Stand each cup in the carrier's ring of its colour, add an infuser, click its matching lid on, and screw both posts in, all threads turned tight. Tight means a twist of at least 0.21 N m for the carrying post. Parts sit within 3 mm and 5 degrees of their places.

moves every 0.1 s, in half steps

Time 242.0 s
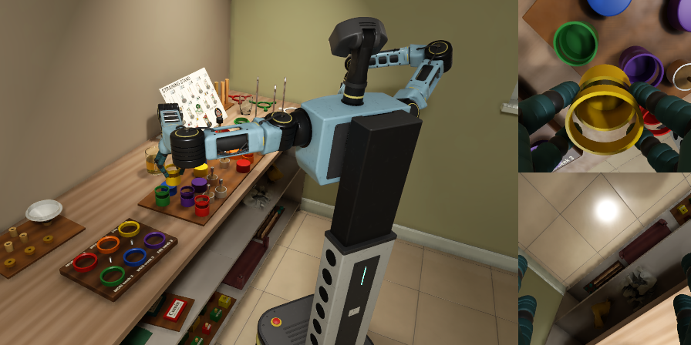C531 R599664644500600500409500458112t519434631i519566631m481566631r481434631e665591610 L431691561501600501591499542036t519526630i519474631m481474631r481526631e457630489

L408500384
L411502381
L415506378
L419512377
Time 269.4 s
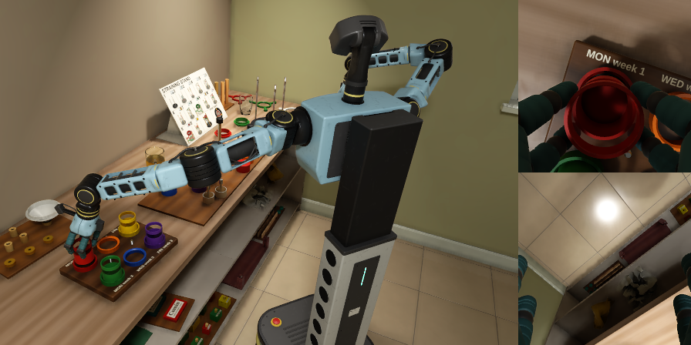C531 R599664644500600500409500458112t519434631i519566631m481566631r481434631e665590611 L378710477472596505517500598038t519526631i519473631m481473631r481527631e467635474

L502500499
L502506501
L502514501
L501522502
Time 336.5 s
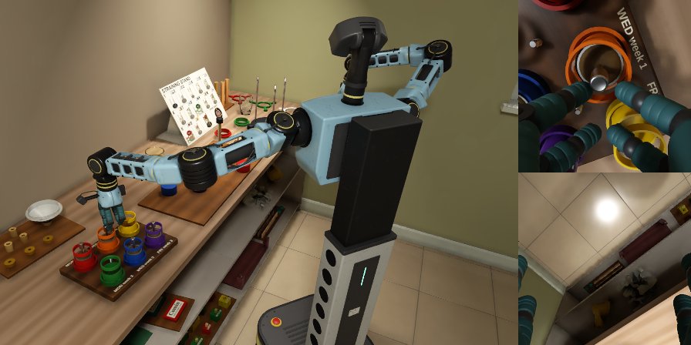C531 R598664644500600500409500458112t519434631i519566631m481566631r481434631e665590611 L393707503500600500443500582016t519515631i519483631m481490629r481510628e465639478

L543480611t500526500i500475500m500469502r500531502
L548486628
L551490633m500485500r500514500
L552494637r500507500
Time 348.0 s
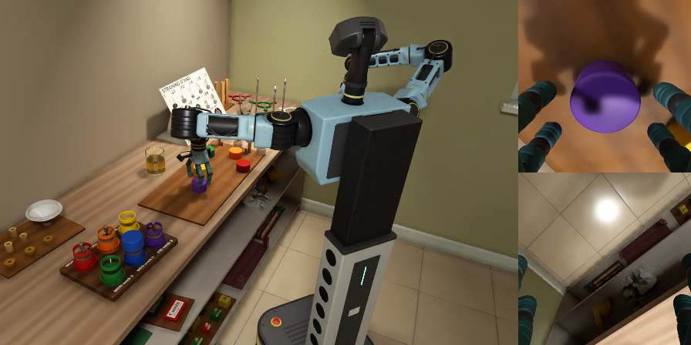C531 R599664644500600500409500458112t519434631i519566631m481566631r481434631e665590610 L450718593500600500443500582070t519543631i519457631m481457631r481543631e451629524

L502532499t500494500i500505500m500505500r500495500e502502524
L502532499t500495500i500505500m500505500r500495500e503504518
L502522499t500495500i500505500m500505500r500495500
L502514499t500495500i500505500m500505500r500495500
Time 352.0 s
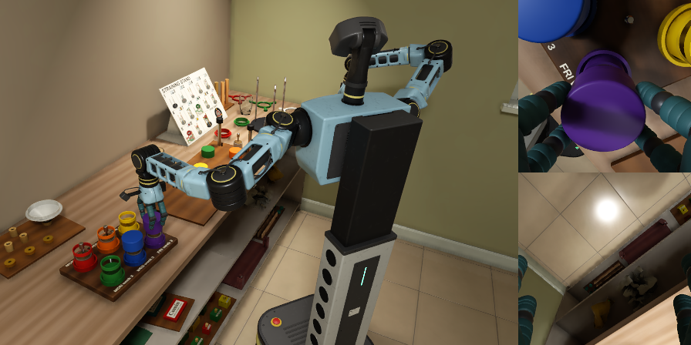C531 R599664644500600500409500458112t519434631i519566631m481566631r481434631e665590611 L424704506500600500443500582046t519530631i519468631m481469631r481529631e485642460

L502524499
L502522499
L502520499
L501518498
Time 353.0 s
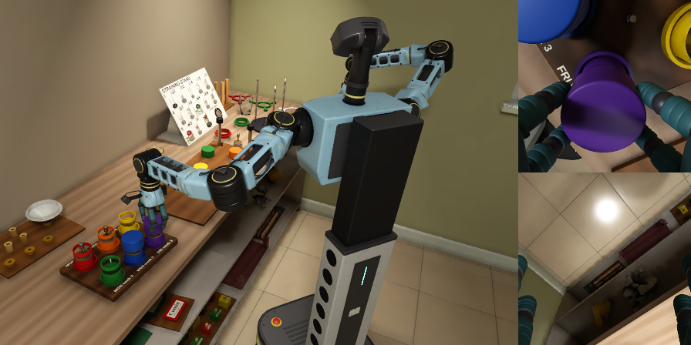C531 R599664644500600500409500458112t519434631i519566631m481566631r481434631e665590611 L424707506499600500443500582047t519530630i519468631m481469631r481529631e484642461

L499482498t500502500i500498500m500498500r500502500
L502466501t500504500i500496500m500497500r500504500e503498497
L513442517t500510500i500491500m500491500r500511500e500498500
L528426540499500502500t499514500i500488500m500487500r500515500e496494501
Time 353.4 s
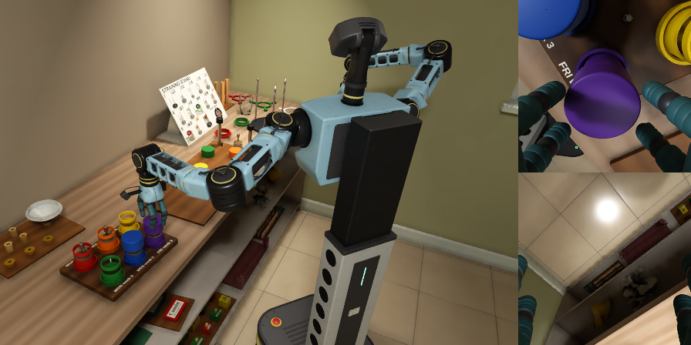C531 R598663644500600500409500458112t519434631i519566631m481566631r481434631e665590611 L425702507500600500443500582061t519538631i519461631m481462631r481536631e485642460

L545436573497498505500t499509500i500493500m500491500r500510500e486494508
L559460600495498505500t499503500m500496500e471490516
L568482618495498505500r500501500e456490529
L572494625495498505500e446490538
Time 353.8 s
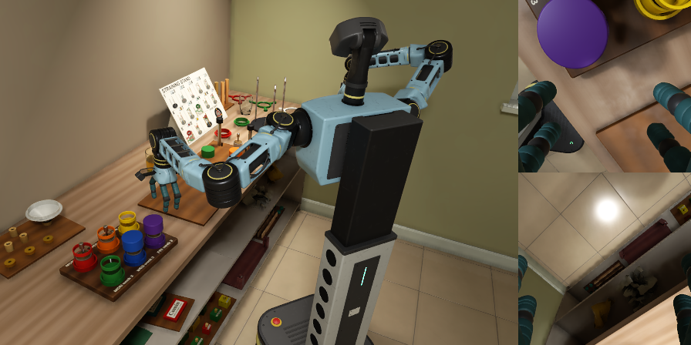C531 R599664644500600500409500458112t519434631i519566631m481566631r481434631e665590611 L433695522497600497442500581072t518544631i519456631m481456631r481544631e482641462

L575498629497498505500e437488549
L577500628497498505500e428484561
L577500630497498505500e419478576
L577500630497498505500
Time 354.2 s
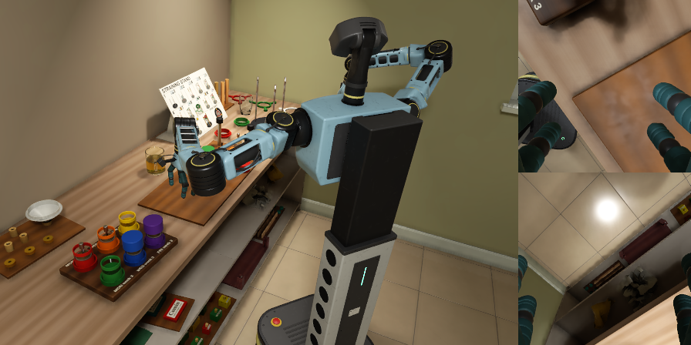C531 R599664644500600500409500458112t519434631i519566631m481566631r481434631e665590611 L444695543493600495441500581072t518544631i519456631m481456631r481544631e471638471

L577498630497498505500
L577498630497498505500
L577500630497498505500
L575500631497498505500
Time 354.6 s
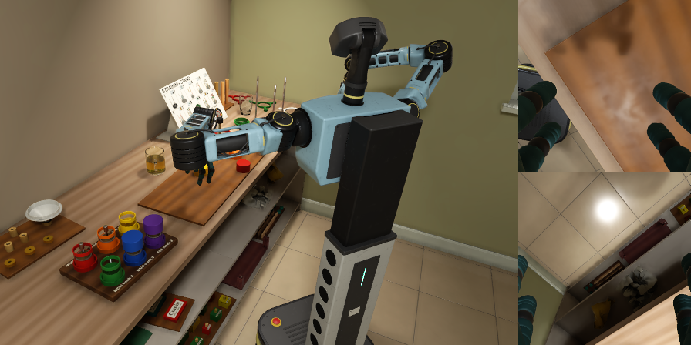C531 R599664644500600500409500458112t519434631i519566631m481566631r481434631e665590611 L455695563490599492440500580072t518544631i519456631m481456631r481544631e457632489

L577500630497498505500
L577500630497498505500e472448676
L577500630497498505500e488454675
L575500631498498507500e506460675
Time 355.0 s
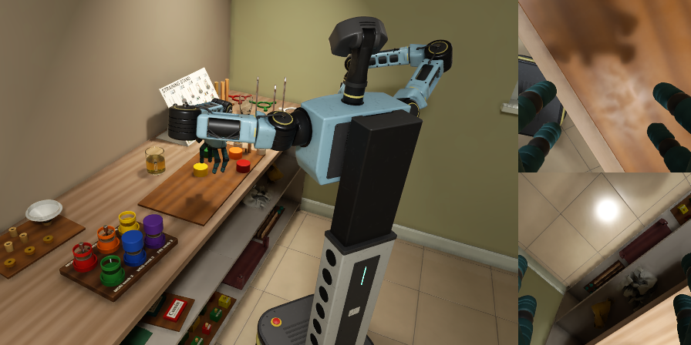C531 R599664644500600500409500458112t519434631i519566631m481566631r481434631e665590611 L466695583487599489439501579072t518544631i519456631m481456631r481544631e451624515

L577500630498498507500e524468672
L578500632498498507500
L578500632497498505500
L578504632497498505500
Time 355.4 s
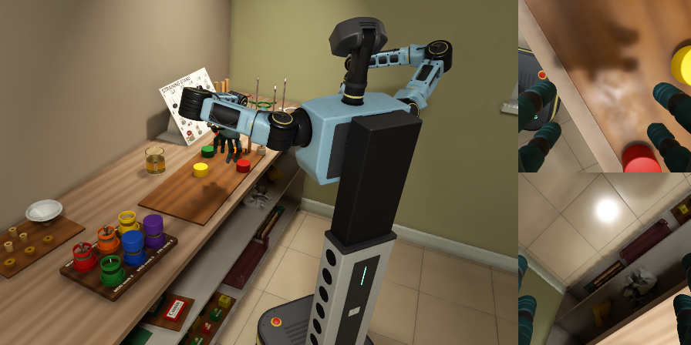C531 R599664644500600500409500458112t519434631i519566631m481566631r481434631e665590610 L476695601484598487438501579072t518544631i519456631m481456631r481544631e455619541

L575510631499498504500
L575522629499498504500
L571538624499498504500
L567558614498498507500
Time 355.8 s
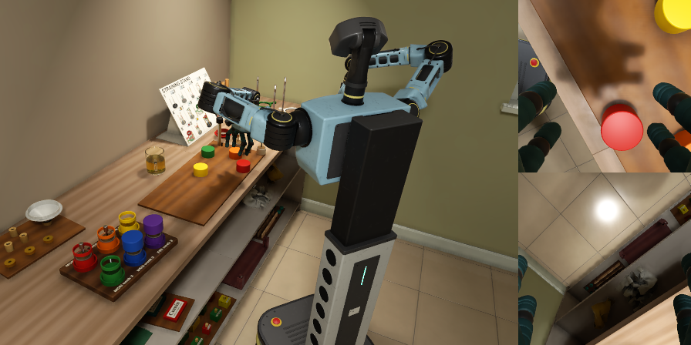C531 R599664644500600500409500458112t519434631i519566631m481566631r481434631e665590610 L487698622482597484437501578072t518544631i519456631m481456631r481544631e468622563

L556582592498498507500
L542596569498498507500
L526590543
L514572521501500504500
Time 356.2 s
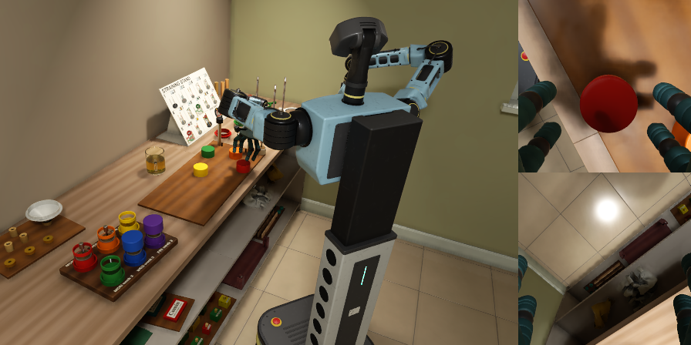C531 R599664644500600500409500458112t519434631i519566631m481566631r481434631e665591610 L495713635479596481436501577072t518544631i519456631m481456631r481544631e483632576

L504544507
hold
hold
hold
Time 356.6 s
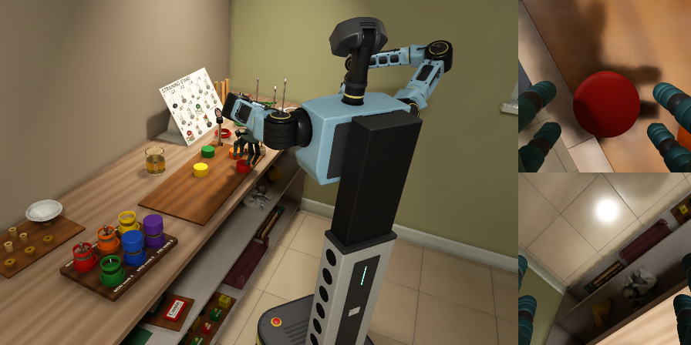C531 R599664644500600500409500458112t519434631i519566631m481566631r481434631e665591610 L495717636478596481436500577072t518544631i519456631m481456631r481544631e486636578

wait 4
L497498497
hold
hold
hold
L499516498t500494500i500505500m500505500r500495500
L498532499
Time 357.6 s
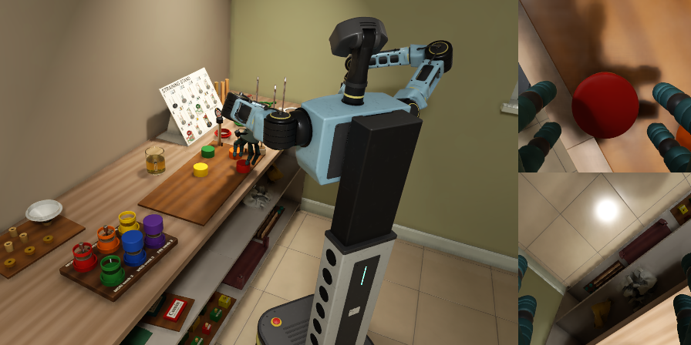C531 R599664644500600500409500458112t519434631i519566631m481566631r481434631e665591610 L495717636478596482436500577070t518542631i519457631m481457631r481543631e486636578

L497544497t500494500i500505500m500505500r500495500
L499544496t500495500i500505500m500505500r500495500
L499530496t500495500i500505500m500505500r500495500
L499518498t500495500i500505500m500505500r500495500
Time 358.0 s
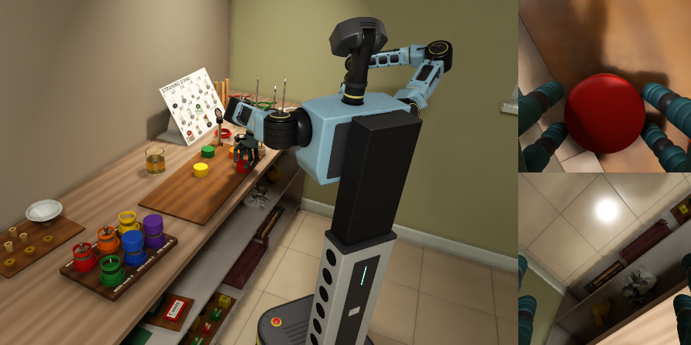C531 R599664644500600500409500458112t519434631i519566631m481566631r481434631e665591610 L494724636478596481436500577056t518535631i519463631m481463631r481537631e488640578

Lt500495500i500505500m500505500r500495500
L499500498t500495500i500505500m500505500r500495500
L499484496t501500500i500505500m500501500r500495500
L498464494t501500500i500501500m500501500r500499500
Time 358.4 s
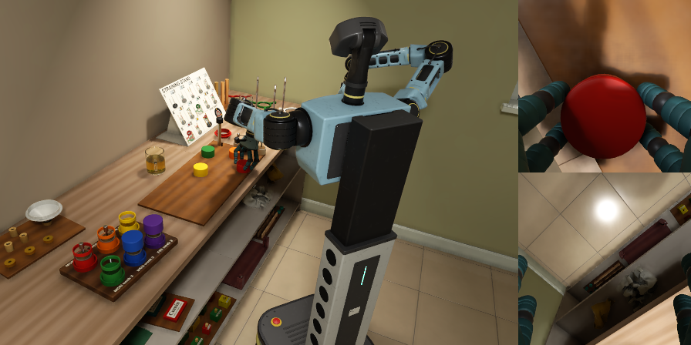C531 R599664644500600500409500458112t519434631i519566631m481566631r481434631e665591610 L494724636478596481436500577049t518532631i519467631m481466631r481533631e488640578

L492430488t500490498i500515497m500515497r500486497
L483400478t500481495i500528492m500529492r500473492
L469382457t500475492i500537486m500537486r500463486e429420461
L453380434t500477493m500536487e418414444
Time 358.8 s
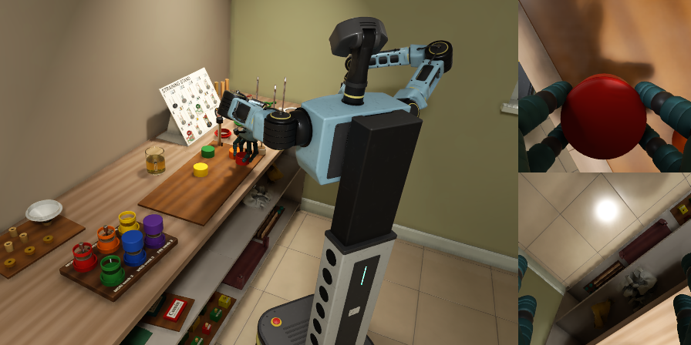C531 R599664644500600500409500458112t519434631i519566631m481566631r481434631e665591610 L493712634478596482436499577044t519529630i519469631m481468631r481531631e481632575

L436398410499498498500
L423420393
L413448381
L408468376
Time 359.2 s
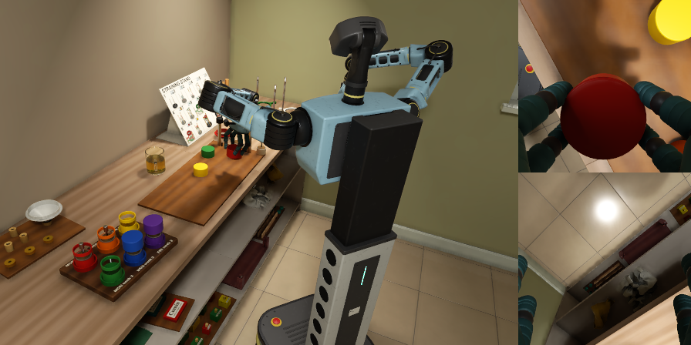C531 R599664644500600500409500458112t519434631i519566631m481566631r481434631e665590610 L482698619478596483436499577044t519529630i519469631m481468631r481530631e466621561

L407484372
L406492370
L406496368
L406500368
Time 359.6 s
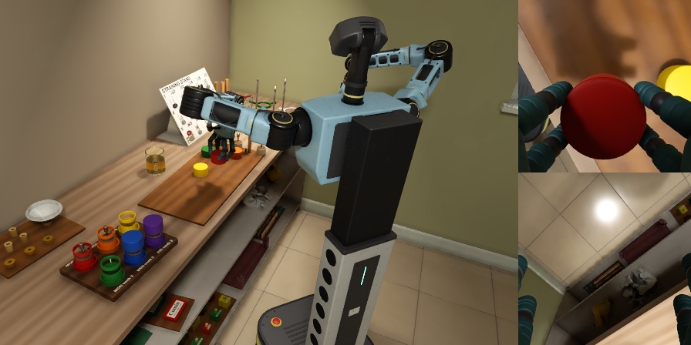C531 R599664644500600500409500458112t519434631i519566631m481566631r481434631e665590610 L467696600479596483436499577044t519529630i519469631m481468631r481530631e455619540

L406500368
L408500370498500499500
L406500370
L408500370
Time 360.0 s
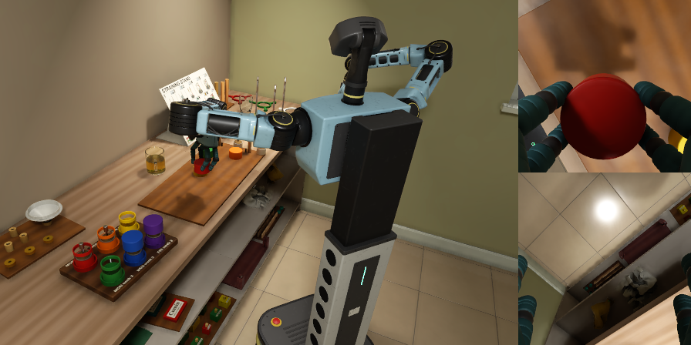C531 R599664644500600500409500458112t519434631i519566631m481566631r481434631e665590610 L453696580479596483436500577044t519529630i519469631m481468631r481530631e451623517

L408500370500500500500
L408500370
L406500368
L406500368
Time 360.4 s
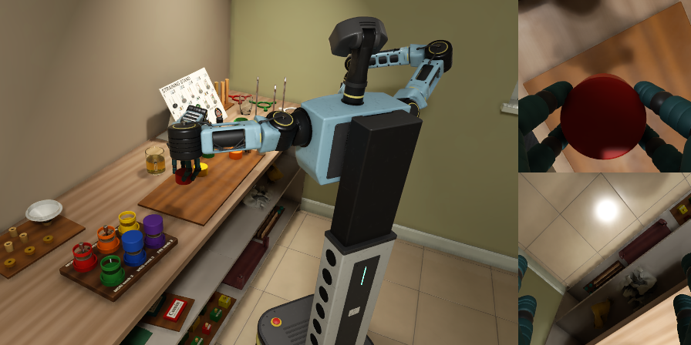C531 R599664644500600500409500458112t519434631i519566631m481566631r481434631e665590610 L438696560480597484436500577044t519529630i519469631m481468631r481530631e455630494

L406500368
L406500368498500501500e553534413
L406500368e552532426
L406498368e549528437
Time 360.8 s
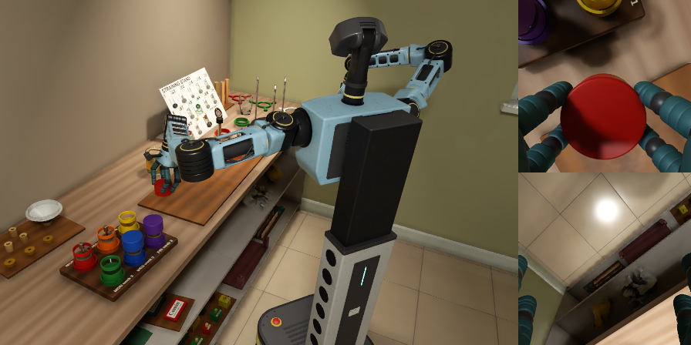C531 R599664644500600500409500458112t519434631i519566631m481566631r481434631e665590611 L426696543480597484436500577044t519529630i519469631m481468631r481530631e463635479

L408500370t499478494i501535487m501536487r501465487e544520449
L408500370i501535487m501536487r501465487e536512459
L408498370498500501500i501535487m501536487r501465487e529508469
L408498368i501535487m501536487r501465487e523506477
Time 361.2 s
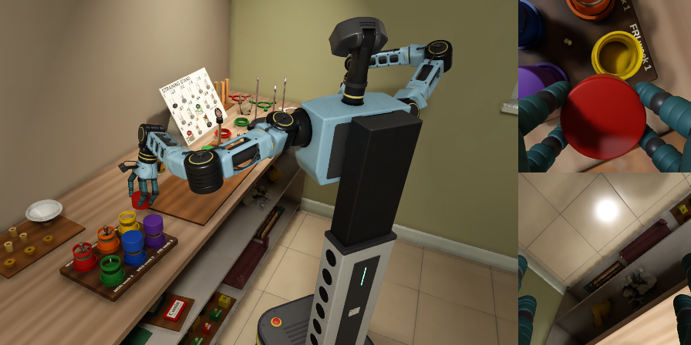C531 R599664644500600500409500458112t519434631i519566631m481566631r481434631e665590611 L409696521480597484436500577044t519529630i519469631m481468631r481530631e470638472

L406498368i501535486m501536486r501465486e511504489
L406498368i501535486m501536486r501465486e503502497
L406500368500500500500i501535487m501536487r501465487e495496505
L408500370i502535487m502536487r502465487e484496517
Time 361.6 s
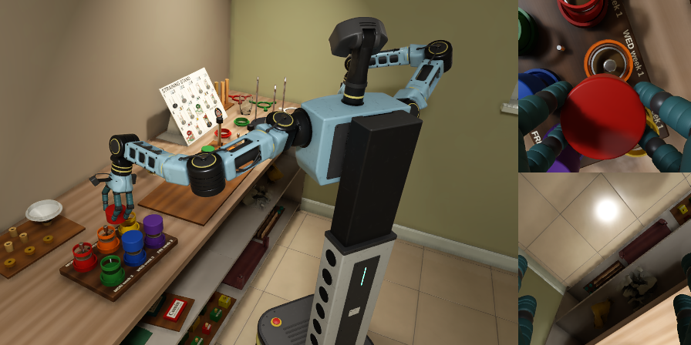C531 R599664644500600500409500458112t519434631i519566631m481566631r481434631e665590611 L395696501481597484436500577044t519529630i519469631m481468631r481530631e471638471

L411502373i502535487m502536487r502465487e478490525
L417502380i502535487m502536487r502465487e466492536
L434506402i502535487m502536487r502465487
L451508428i502535487m502536487r502465487
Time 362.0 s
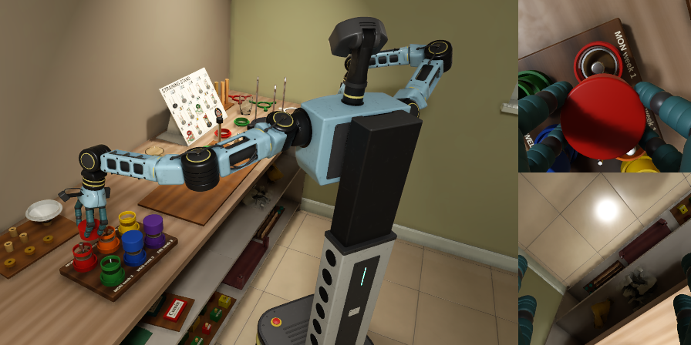C531 R598663644500600500409500458112t519434631i519566631m481566631r481434631e665590611 L381697483482597485436500577044t519529630i519469631m481468631r481530631e466637476

L472506458i502535487m502536487r502465487
Li502535487m502536487r502465487
L497498490i502535487m502536487r502465487
Li502535487m502536487r502465487
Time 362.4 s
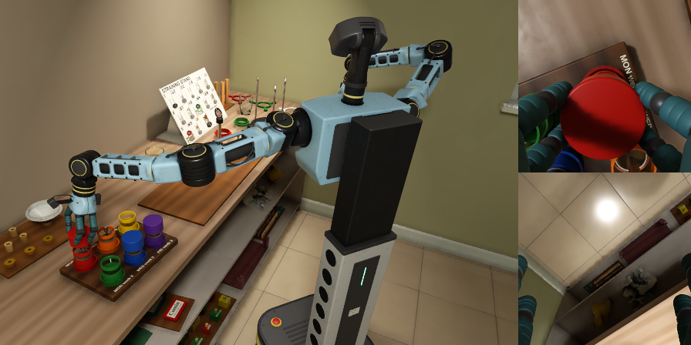C531 R598664644500600500409500458112t519434631i519566631m481566631r481434631e665590611 L378698478481597484436500577044t519529630i519469631m481468631r481530631e464636478

Li502535487m502536487r502465487
Li502535486m502536486r502465486
Li502535486m502536486r502465486
Li502535487m502536487r502465487
Li502535487m502536487r502465487
L506496500i502535487m502536487r502465487
Li502535486m502536486r502465486
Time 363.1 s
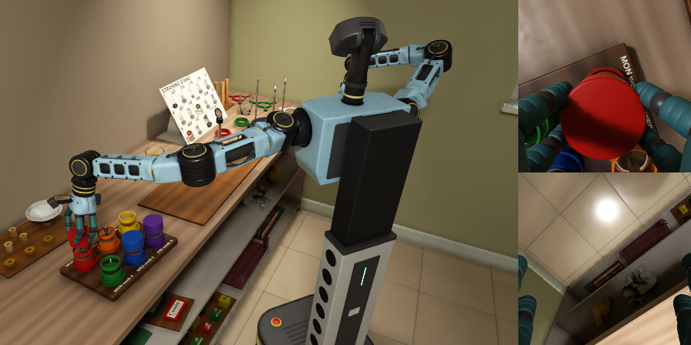C531 R598664644500600500409500458112t519434631i519566631m481566631r481434631e665590611 L378698477481597484436500577044t519529630i519469631m481468631r481530631e464636478

Li502535486m502536486r502465486
Li502535487m502536487r502465487
Li502535487m502536487r502465487
Li502535487m502536487r502465487
Li502535486m502536486r502465486
L502498499i502535486m502536486r502465486
L498498501i502535487m502536487r502465487
L496504501i502535487m502536487r502465487
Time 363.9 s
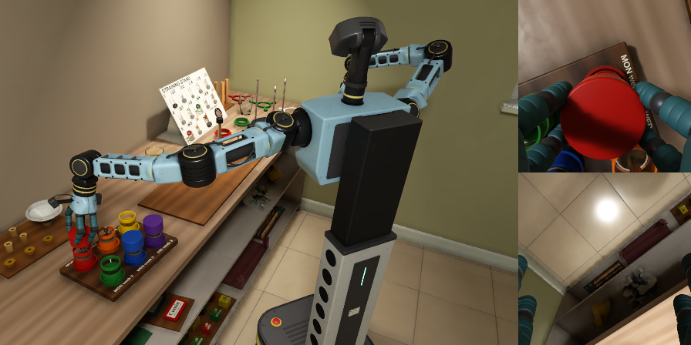C531 R598664644500600500409500458112t519434631i519566631m481566631r481434631e665590611 L378698478481597484436500577044t519529630i519469631m481468631r481530631e464636478

L496518501i502535486m502536486r502465486
L500532500i503535486m503536486r502465486
L502538499i503535486m503536486r503465486
L504536499i503535487m503536487r503465487
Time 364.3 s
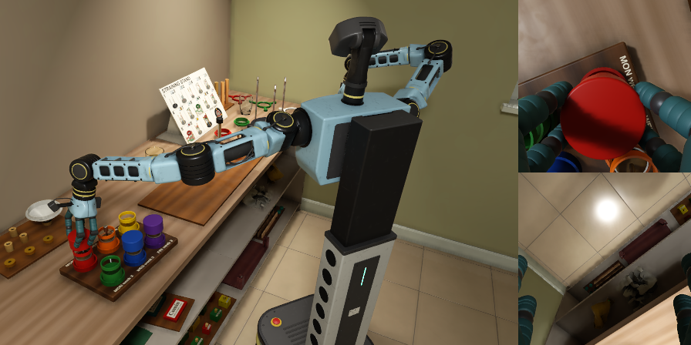C531 R598664644500600500409500458112t519434631i519566631m481566631r481434631e665590611 L377701478481597484436500577044t519529630i519469631m481468631r481530631e463636479

L502530499i503535487m503536487r503465487
L502526499i503535486m503536486r503465486
L501522498i503535486m503536486r503465486
L504520499i503535486m503536486r503465486
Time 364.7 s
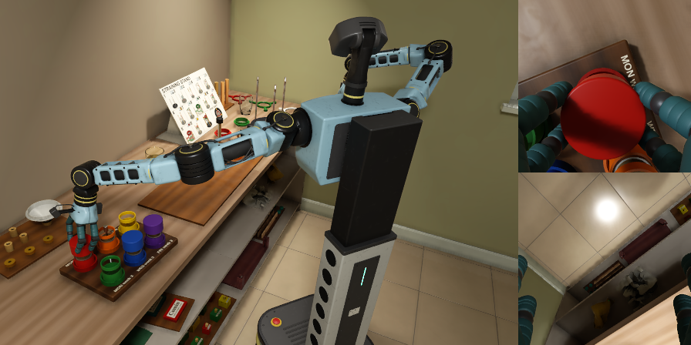C531 R598664644500600500409500458112t519434631i519566631m481566631r481434631e665590611 L377707478481597484436500577044t519529630i519469631m481468631r481530631e462637481

L504518499i503535487m503536487r503465487
L504518499i503535487m503536487r503465487
Li503535487m503536487r503465487
hold
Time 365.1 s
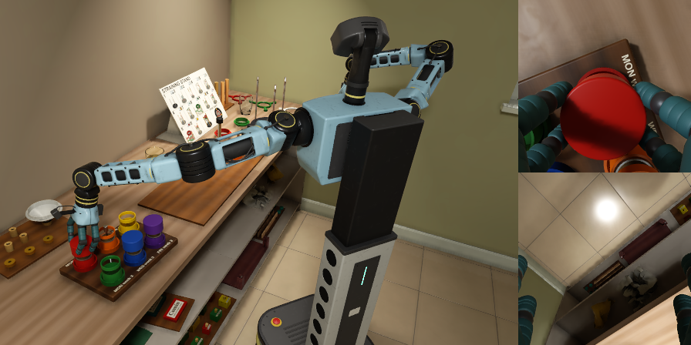C531 R599664644500600500409500458112t519434631i519566631m481566631r481434631e665590611 L378708478480597484436500577044t519529630i519469631m481468631r481530631e462637482

hold
hold
L501506498t500487497i500520495m500521495r500480495
L501496498t500499500i500502500m500502500r500498500
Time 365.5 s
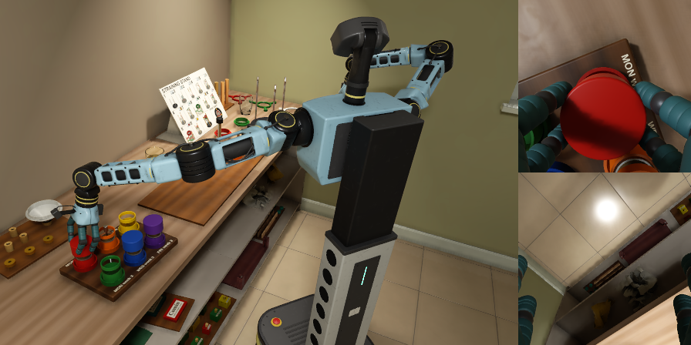C531 R599664644500600500409500458112t519434631i519566631m481566631r481434631e665590611 L378707478480597483436500577045t519529630i519468631m481468631r481531631e462637482

L499486498t500502500i500498500m500498500r500502500
L499472498t500504500i500497500m500496500r500504500
L501450498t500509500i500493500m500492500r500508500
L506430498t499510501i500492500m500492500r500508500e508498485
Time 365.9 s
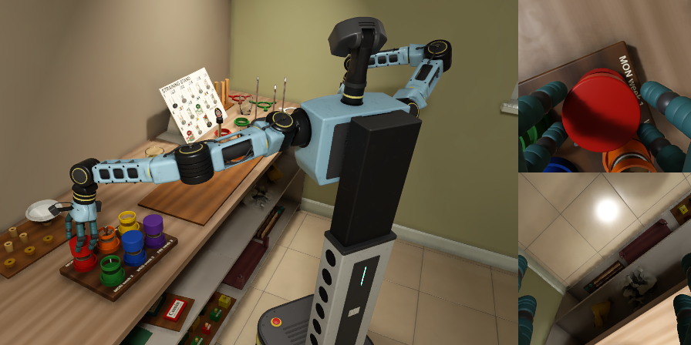C531 R598663644500600500409500458112t519434631i519566631m481566631r481434631e665590611 L377705478481597484436500577054t519534630i519464631m481463631r481535631e463636480

L506432498t499506501i500495500m500495500r500505500
L504444499i500499500m500499500
L503466497m500501500
hold
